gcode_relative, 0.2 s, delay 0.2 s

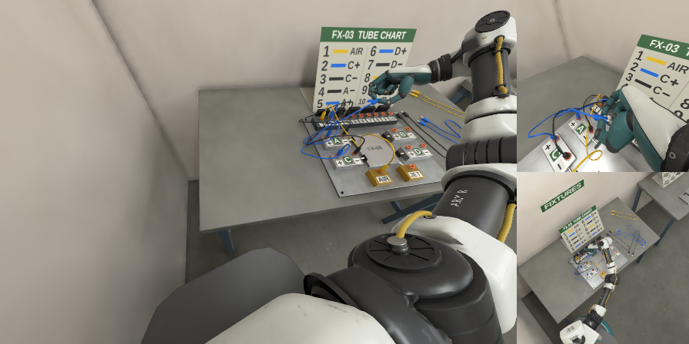R 400 -610 176, -7 56 -83, 99 13 0, 2, tips 18 34 107, 19 57 108, 7 45 62, -10 43 56, -22 42 51. Base. Head -27 48. Camera 141 -42 487, 46 -30 -84, -45 -89 7

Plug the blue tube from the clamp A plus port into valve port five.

G91 G1 X-12.1 Y11.4 Z-10.0 A-0.6 B-0.6 C6.6 S0.5
